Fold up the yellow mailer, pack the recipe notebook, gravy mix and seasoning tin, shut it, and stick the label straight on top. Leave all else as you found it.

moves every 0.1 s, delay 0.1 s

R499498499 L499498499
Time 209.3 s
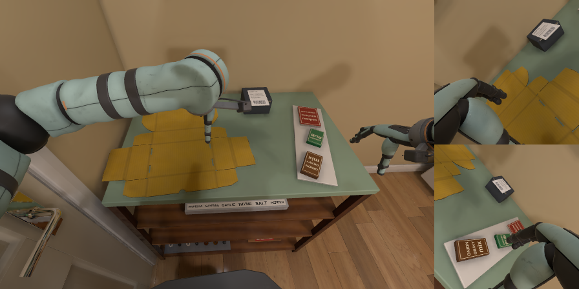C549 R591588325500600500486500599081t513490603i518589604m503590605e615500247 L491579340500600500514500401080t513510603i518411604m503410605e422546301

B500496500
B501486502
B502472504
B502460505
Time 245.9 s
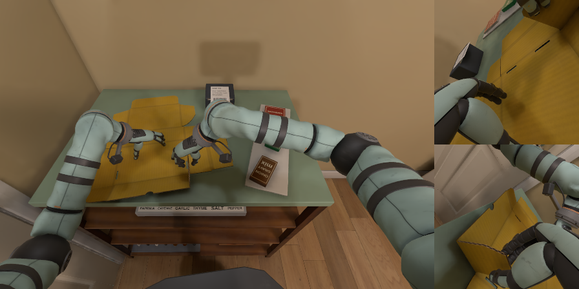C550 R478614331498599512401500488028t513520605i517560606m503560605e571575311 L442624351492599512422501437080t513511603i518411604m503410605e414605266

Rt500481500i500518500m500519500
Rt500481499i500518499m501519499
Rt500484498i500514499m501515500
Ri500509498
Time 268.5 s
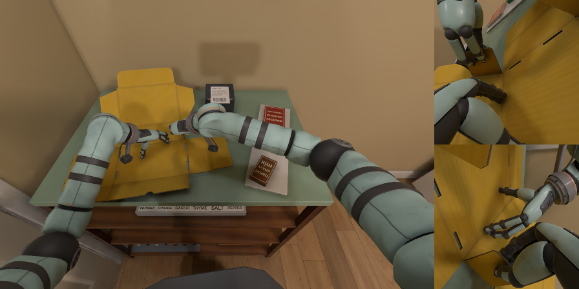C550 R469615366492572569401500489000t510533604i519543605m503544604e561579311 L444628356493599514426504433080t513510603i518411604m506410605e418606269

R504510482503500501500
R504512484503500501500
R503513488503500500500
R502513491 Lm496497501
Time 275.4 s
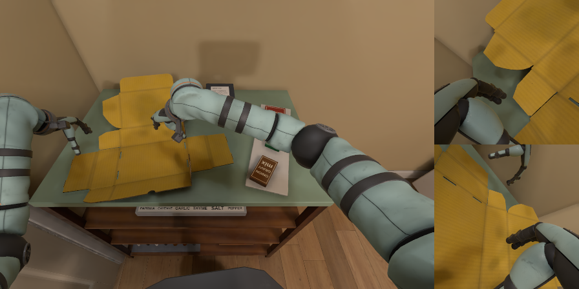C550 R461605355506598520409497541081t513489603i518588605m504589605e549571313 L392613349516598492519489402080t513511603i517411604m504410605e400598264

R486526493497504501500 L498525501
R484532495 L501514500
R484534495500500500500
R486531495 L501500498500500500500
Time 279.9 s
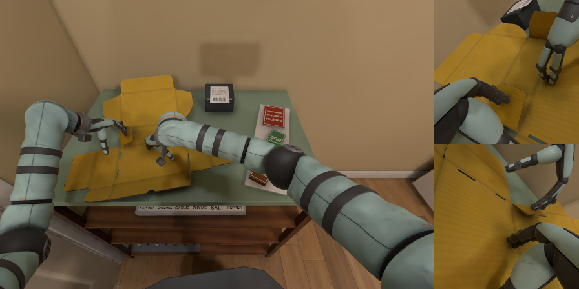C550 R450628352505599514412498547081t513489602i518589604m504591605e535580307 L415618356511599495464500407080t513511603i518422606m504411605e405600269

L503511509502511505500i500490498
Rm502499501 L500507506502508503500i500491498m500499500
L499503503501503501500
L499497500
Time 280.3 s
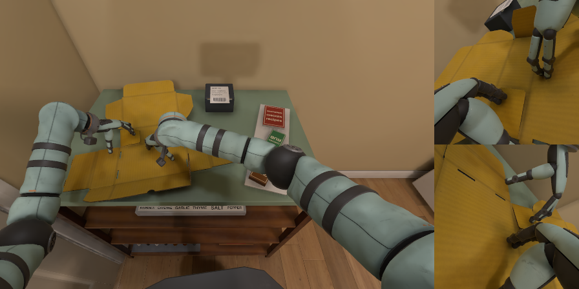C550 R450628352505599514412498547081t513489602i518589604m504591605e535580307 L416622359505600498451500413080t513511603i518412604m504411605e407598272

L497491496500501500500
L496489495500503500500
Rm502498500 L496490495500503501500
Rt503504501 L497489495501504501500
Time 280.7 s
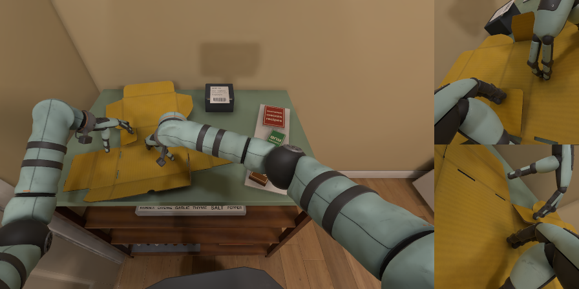C550 R450628352505599514412498547081t513489602i518589604m504591605e535580307 L415619358504600498449500414080t513511603i518411604m504410605e406597272

L498487494501505502500
Rt503505501 L503484493502508503500
L509482494503512504500
Rm502498502 L510482493503512504500
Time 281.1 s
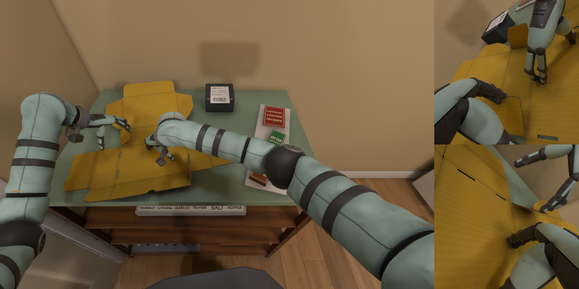C550 R450628352505599514412498547081t513489602i518589604m504590604e535580307 L416613355500600501440500420080t513511603i518411604m504410605e404596271

L506483489502508504500e498499499
L498485483500499502500
L489488476498487500500
Rm501497502 L483489472497478499500
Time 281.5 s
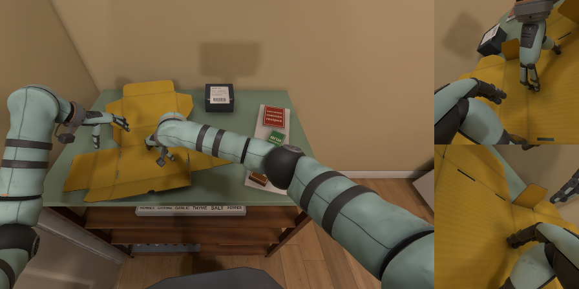C550 R450628352505599514412498547081t513489602i518589604m504590605e535580307 L417606349495600503437499422080t513511603i518411604m504410605e401596269

L481490470496476498500
L482492468496476498500e482503474
Rm502497501 L485495464496477498500e483504471
L488499457496478497500e482505463
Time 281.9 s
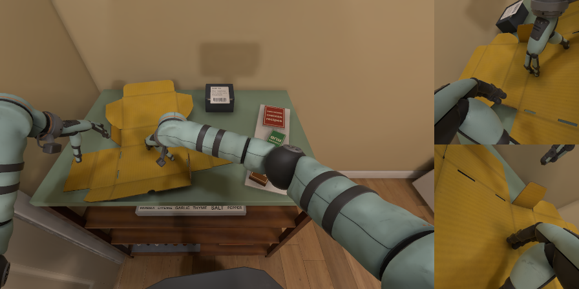C550 R450628352505599514412498547081t513489602i518589604m503590605e536580307 L410602334498600497468496405080t513511603i518411604m504410605e394598258

L492504449496479497500e483506454
L494507443496479497500e485505447
L495508442497479496500e488503444
L495513448497480495500e496505445
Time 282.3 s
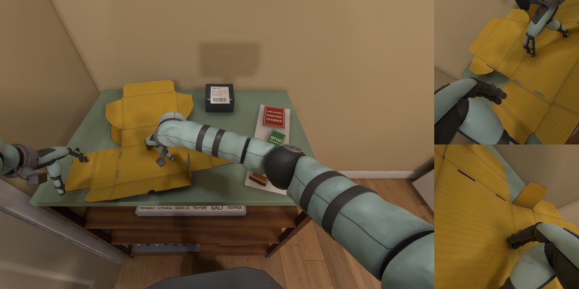C550 R450628352505599514412498547081t513489602i518589604m503590605e535580307 L407604311504600493500493400080t513511603i518411604m504410605e387601238

L494521459497481493500e510512450
L494530474499484491500e525522459
Rm503497502 L494539491501487490500e537528470
L496538500501491492500e535523482
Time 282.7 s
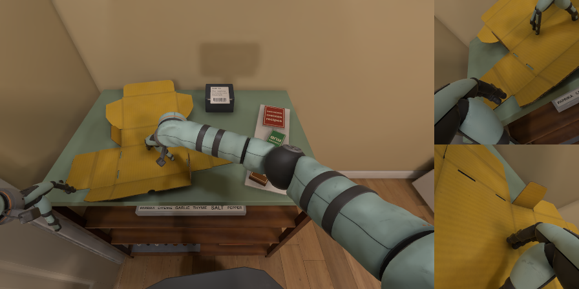C550 R450628352505599514412498547081t512489602i518589604m503590605e535580308 L405615296518598495526491404080t513511603i518411604m504410605e392607216

L498528502e524513490
Rm503496501 L499516501
L500506501
hold
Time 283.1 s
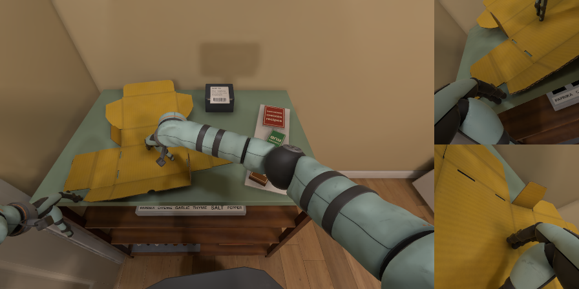C550 R450628352505599514412498547081t513489602i518589604m503590605e535580308 L405625296523597497530490405080t513511603i518411604m504410605e403614211

hold
hold
hold
hold
L499500501
hold
hold
hold
Rm503495501
hold
hold
hold
Rm503495502
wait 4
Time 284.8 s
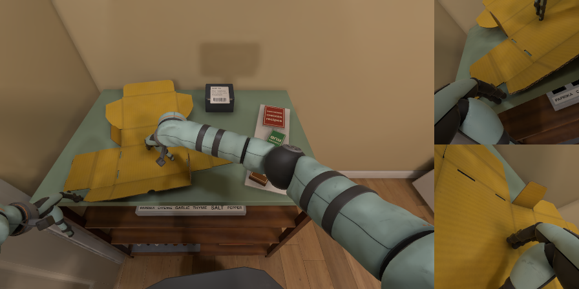C550 R450628352505599514412498547081t513489602i518589604m503590605e535580308 L405625296523597497530490405080t513511603i518411604m504410605e403614211

hold
Ri500499500m504495502
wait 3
Ri500501500m503494502
hold
hold
Rm503494501
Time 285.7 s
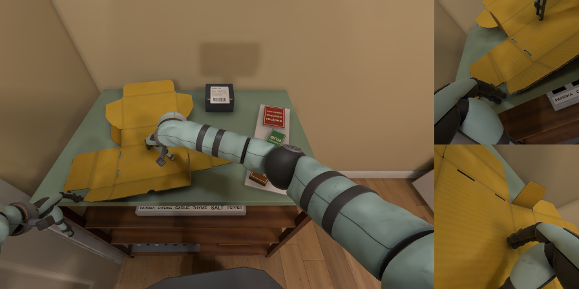C550 R450628352505599514412498547081t513489602i518590604m504590605e535580308 L405625296523597497530490405080t513511603i518411604m504410605e403614211

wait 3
Rt502505500
hold
hold
Rt502505501i500499500m503494502
hold
Rt502506502
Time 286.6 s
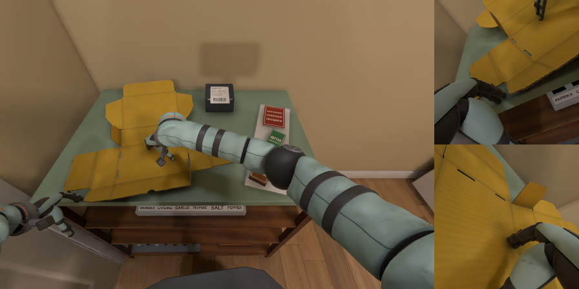C550 R450628352505599514412498547081t513489601i518589604m504590605e535580307 L405625296523597497530490405080t513511603i518411604m504410605e403614211

hold
Rt502507502
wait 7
Rm502494502
L499499500501499496500
L499500501503498488500
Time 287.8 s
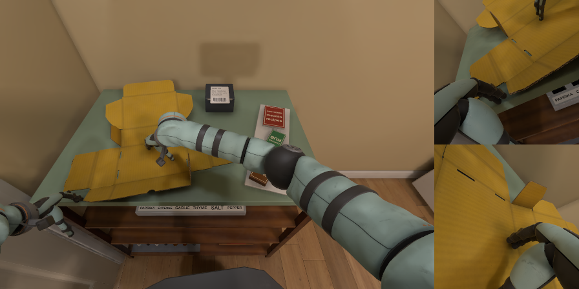C550 R450628352505599514412498547081t513489602i518589604m503590605e535580307 L405625296523597497530490405080t513511603i518411604m504410605e403614210

L500501501504498484500
Rt502506501m503493502 L502502501505499484500
L504502501505499487500
L505500501504499491500e513506496
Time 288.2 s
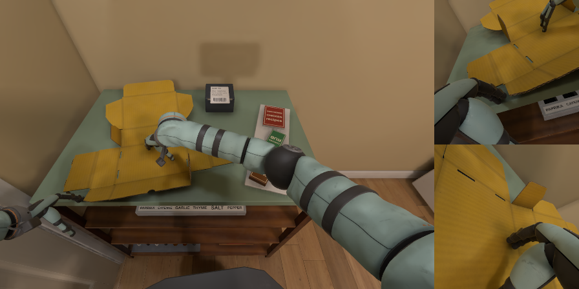C550 R450628352505599514412498547081t513489602i518589604m503590605e535580308 L406626297544590504530490405080t513511603i518411604m504410605e406615207

L505498503503499495500m500501500e510505500
Rm503493501 L504495505503500498500
Rt502505501 L504491506502500500500
L506488507502500502500i503500500
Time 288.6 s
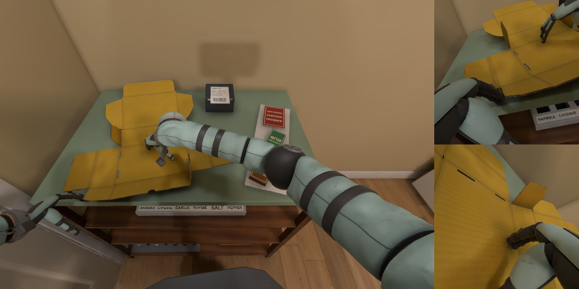C550 R450628352505599514412498547081t513490602i518589604m503590605e535580308 L407625298550586509531492405080t513511603i516411604m504410605e409616208

L508486509501501504500
L510484510499503506500
Ri500501500 L512483510498504507500
L513485510499505508500i502502500
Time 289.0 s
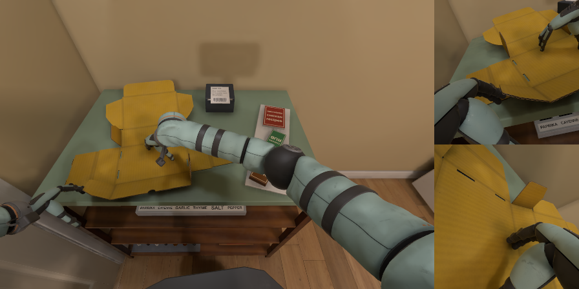C550 R450628352505599514412498547081t512490602i518589604m503589605e535580308 L410619301545589509530495405080t513511603i517410603m504410605e406616211

Rt503504501 L515488510500507510500e493498519
Rm504494502 L517490509501509511500
Rm504495502 L517492509502512510500i501503501
Rt503504500 L516494508501517508500i501505502
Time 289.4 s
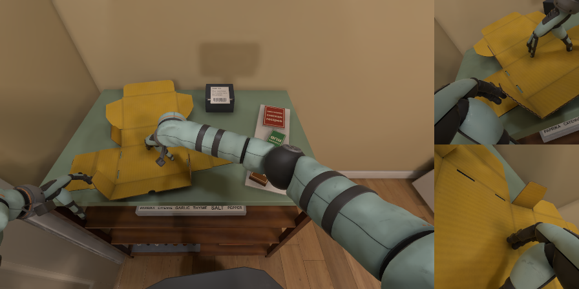C550 R450628352505599514412498547081t513490602i518590604m503589605e535580307 L416614305532595505521498402080t513511603i519412603m504410605e401614219

L514498507500521507500i500506502
L514502505500523507500i500506502e494496515
L513506504500524507500i500506501e499499512
Rt503504501 L512510503501523506500i500505501
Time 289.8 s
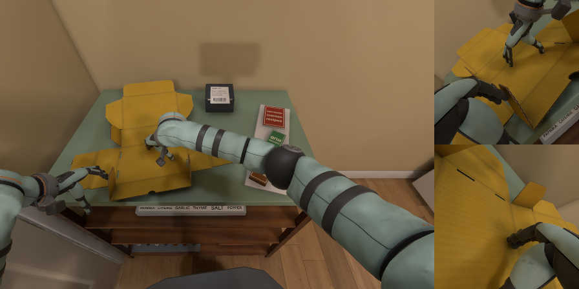C550 R450628352505599514412498547081t513490602i518590604m504590605e535580307 L422614308521598498492500400080t513511603i518417605m504410605e397612226

L512513501502520506500
Rt503505501 L512515499502516506500i500503501
L510514499502513505500
Rt503505501 L506511499502511504500i499501500
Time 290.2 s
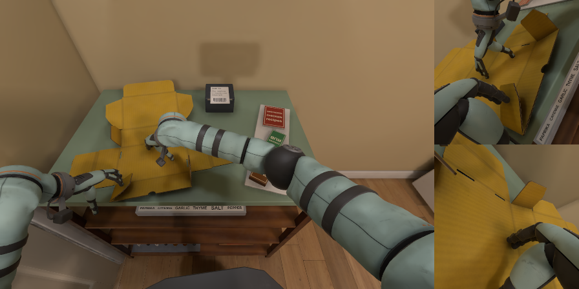C550 R450628352505599514412498547081t513490602i518590604m504590605e535580307 L427620308510599496462500407080t513511603i518422606m504410605e399612228

L502507499502508503500
Rm502494501
L499497501i500499500
Rt503505501 L496491504500501500500e495497508
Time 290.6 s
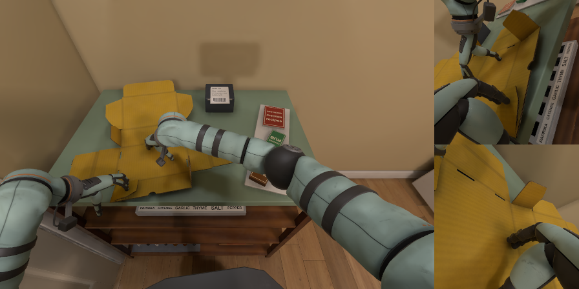C550 R450628352505599514412498547081t513490602i518590604m504590605e535580307 L428623308505600498451500413080t513511603i517423606m504410605e400613227

L495488505500502501500i500499500e493495510
Ri500499500m503494502 L495490504500503501500e493494508
L496490504500503501500i500499500
L496488505501504501500
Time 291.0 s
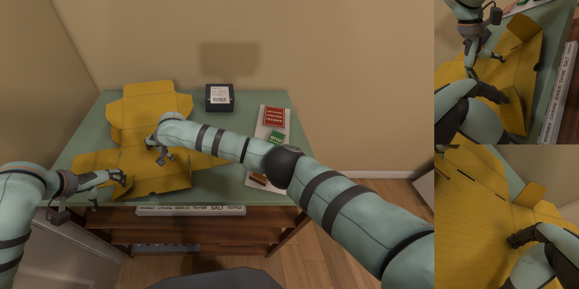C550 R450628352505599514412498547081t513490602i518589604m503590605e535580307 L426619309504600498449500414080t513511603i517422606m504410605e397611230

Rt503506501 L497486506501505502500
L500486507502505503500i501493499
L504485508503507503500i501491498
L507482510503512503500i501492498
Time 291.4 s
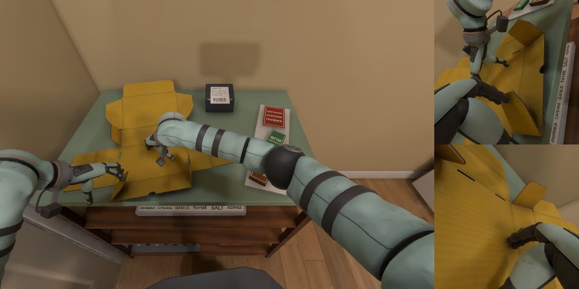C550 R450628352505599514412498547081t513490602i518589604m503590605e535580307 L425614312501600499443500418080t513511603i517419606m504410605e393608235

L508483510503514504500i500496499e496490523
L506486509503512503500
L503490506502508501500
hold
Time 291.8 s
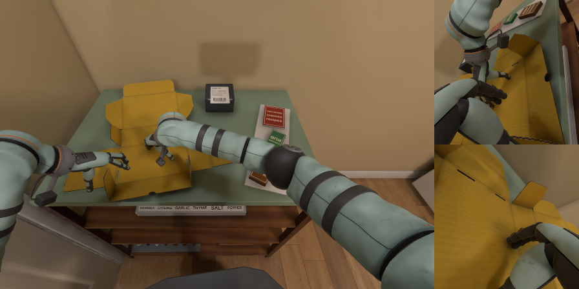C550 R450628352505599514412498547081t513490602i518589604m504590605e535580307 L428607316496600505428500431080t513511603i518411604m504410605e391603244

hold
L500499500500500500500
hold
hold
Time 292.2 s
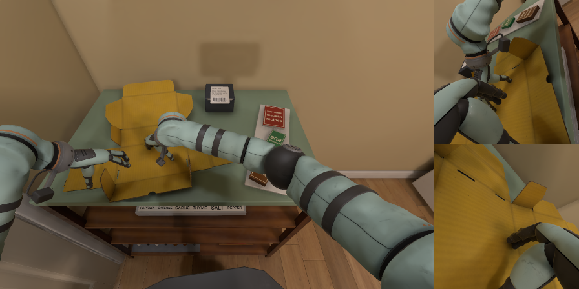C550 R450628352505599514412498547081t513490602i518589604m504590605e535580307 L428606316496600505427500432080t513511603i518411604m504410605e391603244

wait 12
Rt504506502m502494502
hold
hold
hold
hold
Rt504506501
hold
hold
Rt504505500
Rt504504500
hold
hold
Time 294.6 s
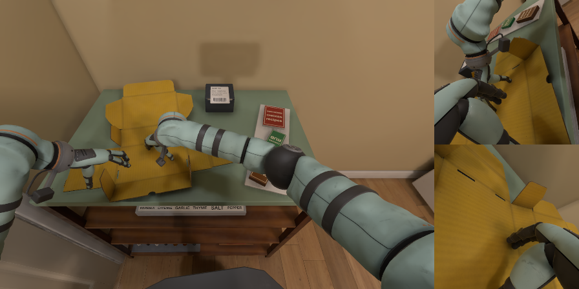C550 R450628352505599514412498547081t513490602i518589604m503590605e535580307 L428606317496600505427500432080t513511603i518411604m504410605e391603244

hold
hold
Rm503494501
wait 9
R501505499 L499499501501503501500t500495501i500508501m500507500
R500501498 L498498501502506502500t500489501i500514501m500512500
R497497494 L496496502504510503500t500486501i500514500m500513500
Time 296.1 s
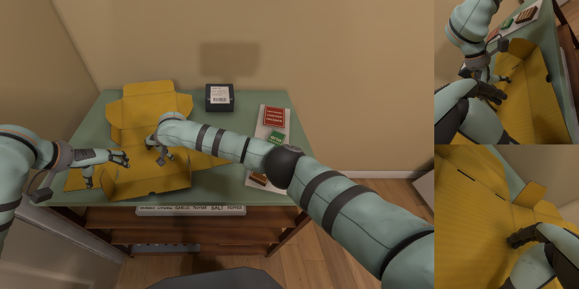C550 R450628352505599513412498547081t514491602i518589604m504590605e535580307 L428606317495600506425500434080t513508604i518416605m504414605e391603244

R494494488500499500500t502503501e498496501 L495495501507515504500t500487500i500511500m500513500
R490494483t499499501m501497501e496497500 L494494500508517504500t500488500i500512500m500512500
R489497481500499500500t497496501m499502500 L494494500507517504500t500487500i500513500m500512500
R493504487t497496500m498505499 L494498500506514504500t500487500i500512500m500512500e503502502
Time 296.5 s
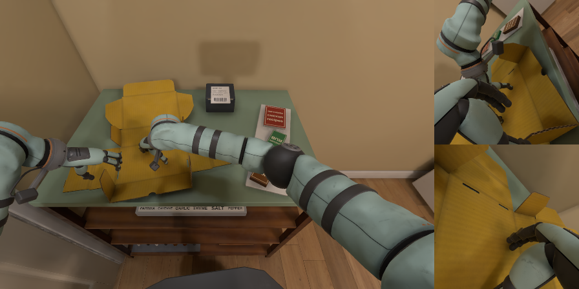C550 R446627346505599514411498546081t516493603i518589604m506584607e535579306 L426604317492598517412501452047t513492604i518433605m504431605e391602244

R498507495m498505499 L493502500505510503500t500489500i500505500m500512500
R501508498 L494504499502505502500t500492500i500505500m500505500
R502509499t499499500m500504499 L495504499500502501500t500497500m500504500
L497503500i500501500m499500500
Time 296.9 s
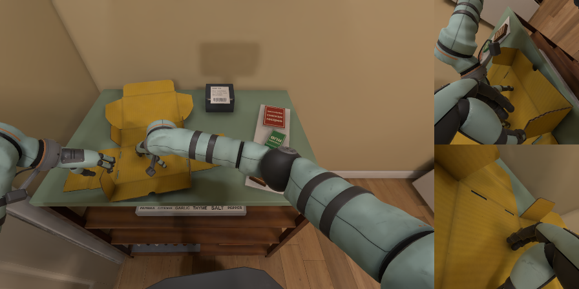C550 R444628344505599514411498546081t512490603i518589604m503587605e533581306 L422605318491597524407500464025t513479605i518442605m504442605e391603244

R502509501m501504500 L499501501500500500500t500495499i500504499m500503500
Rm502505500 Lt500498500i500501500m500501500
Rt502499500m502506501 Lt500494499i500504500m500502500
Lt500501500i500499500m500500501
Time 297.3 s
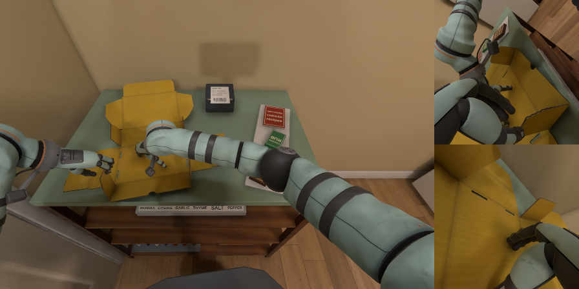C550 R444628345505599514411498546081t511490603i518589604m502587604e533581306 L421606318491597524407500465019t513477604i518445605m504444605e391603244

Rt503499500m502507501 Li500499500m500499500
Ri500501500 L501502501m500499500
Rm503508500 L501505500
L500508500
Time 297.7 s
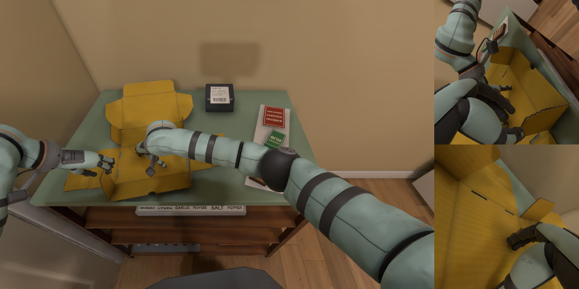C550 R444628345504599514411497546081t512490603i518590604m503588605e533581306 L422607318491597524406500465021t513477604i518444605m503444605e392604243

Rt503498499i500499500 L500511501
Rm503508499 L500512501
Rt504498499 L500511500
L500509500e508507497
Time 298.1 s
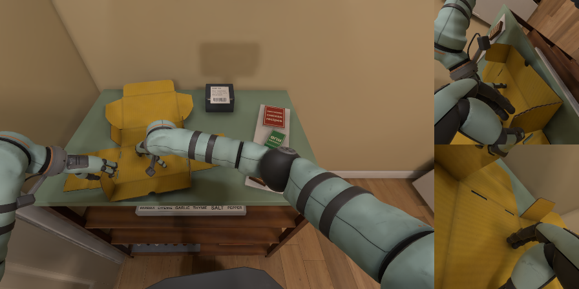C550 R444628345505599514411498546081t512489603i518589604m504592605e533580306 L422612318491597524406500465021t513478604i518444605m503444605e395607241

Rt505500500m502504500 L500506500
Rm501502500 L501503500
Rm501501501
Rt506500500
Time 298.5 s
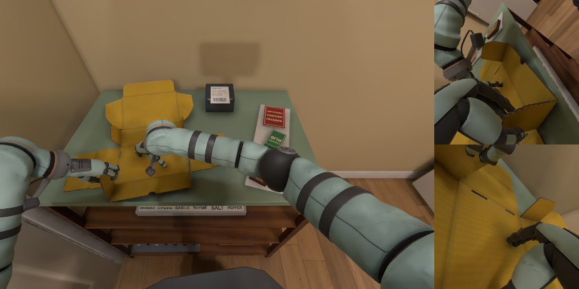C550 R444628345505599514411498546081t512489602i518589604m504594604e533580306 L422615318491597524407500464021t513478604i518444605m503444605e396608241

Rt506501500m501499501
Rt507502500m500497501
Rt507503501
Rt507504501i500499500m500495502
Rt507505501i500498500m499494502
Rt508506501i500496501m499493502
Rt507506501i500495502m499492502
Ri500493502m499491502 L501499500
Rt506505500i500492502m499490502
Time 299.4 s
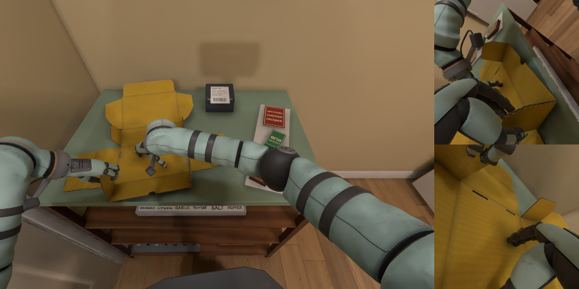C550 R444628345505599513411499545081t513489602i517588604m504594605e533580306 L422614318491597524407500464021t513478604i518444605m503444605e396608241

Rt505504500i500491502m500489502
Rt504504500i501490502
Ri501490503m500489502
Rt503504501i501489503
Ri501488503m500490502
Rt502505501
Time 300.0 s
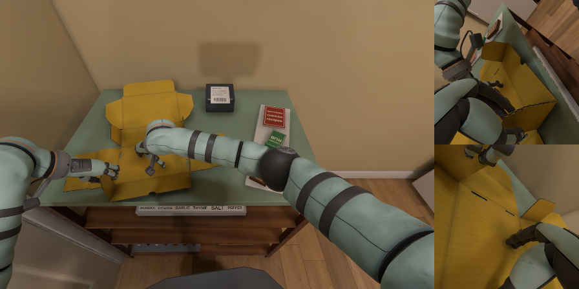C550 R444628345505599514411498546081t514489602i517585605m503590605e533580306 L422614318491597524407500464021t513478604i518444605m503444605e397608241

hold
Ri501489502m501491501
hold
Rt502505501
Rm501493501
Rm501494501
hold
Rm501495501 Lm500501500
Lt500496500i500504500m500505500
Rt501505501m501496501
Lt500496500i500505500m500505500
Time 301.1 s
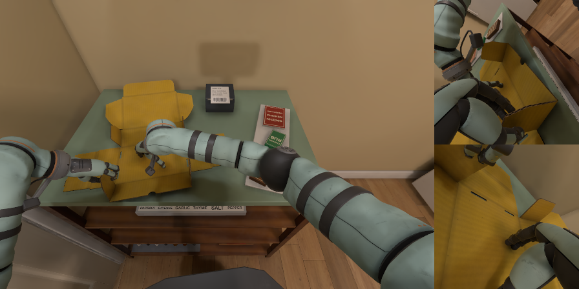C550 R444628345504599514411498546081t514490602i518584606m503588605e533580306 L422614318491597524407500464017t513476604i518446605m503446605e396608241

Rm500497501 Lt500497500i500505500m500505500
Lt500497500i500505500m500505500
Lt500497500i500505500m500505500
Rm501498501 Lt500496500i500505500m500505500
